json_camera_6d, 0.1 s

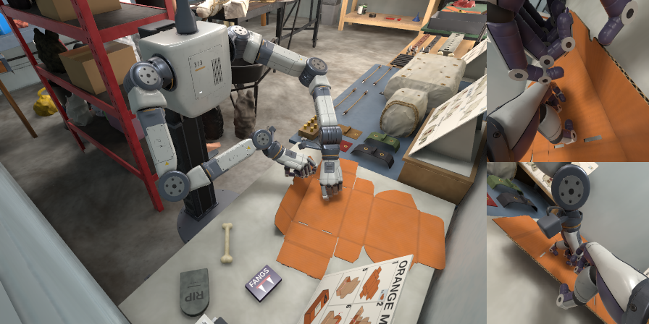R 219 54 1013, 33 76 56, 91 -9 -41, 31, tips 16 15 107, 16 78 107, 6 44 75, -10 40 66, -21 39 60. L 320 122 1030, 26 78 57, 29 -62 73, 24, tips 13 -20 106, 17 -74 105, 6 -44 73, -9 -41 65, -22 -40 58. Base. Camera 1555, -5 -76 -65
{"right": {"position": [0.219, 0.054, 1.013], "rotation": [0.258, -0.641, 0.723, 0.908, -0.095, -0.408], "gripper": 0.031, "thumb": [0.016, 0.015, 0.107], "index": [0.016, 0.078, 0.107], "middle": [0.006, 0.044, 0.075], "ring": [-0.010, 0.040, 0.066], "little": [-0.021, 0.039, 0.060]}, "left": {"position": [0.320, 0.122, 1.030], "rotation": [-0.922, 0.020, 0.387, 0.291, -0.624, 0.725], "gripper": 0.024, "thumb": [0.013, -0.020, 0.106], "index": [0.017, -0.074, 0.105], "middle": [0.006, -0.044, 0.073], "ring": [-0.009, -0.041, 0.065], "little": [-0.022, -0.040, 0.058]}, "base": [0.000, 0.000, 0.000]}

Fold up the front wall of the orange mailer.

{"right": {"position": [0.227, 0.067, 1.016], "rotation": [0.260, -0.641, 0.723, 0.907, -0.094, -0.410], "gripper": 0.034, "thumb": [0.016, 0.012, 0.107], "index": [0.016, 0.078, 0.107], "middle": [0.006, 0.044, 0.075], "ring": [-0.010, 0.040, 0.066], "little": [-0.021, 0.039, 0.060]}, "left": {"position": [0.320, 0.133, 1.043], "rotation": [-0.924, 0.007, 0.383, 0.293, -0.632, 0.718], "gripper": 0.027, "thumb": [0.016, -0.018, 0.106], "index": [0.016, -0.076, 0.107], "middle": [0.006, -0.044, 0.072], "ring": [-0.010, -0.040, 0.064], "little": [-0.021, -0.040, 0.058]}, "base": [0.000, 0.000, 0.000]}
